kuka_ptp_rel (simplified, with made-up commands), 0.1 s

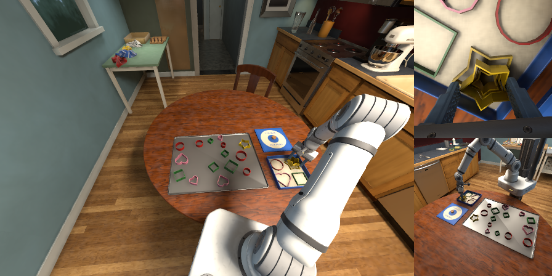R joints 19 48 96 0 36 12, 600 -186 798, 0 0 -100, 52 85 0, 59. Torso joints 488. Base. Camera -2 176 1517, 62 22 -75, 33 -94 0

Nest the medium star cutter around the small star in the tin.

PTP_REL {A1 -0.02, A2 0.33, A3 -0.08, A4 0.00, A5 -0.25, A6 0.02}
GRIP(55.3)
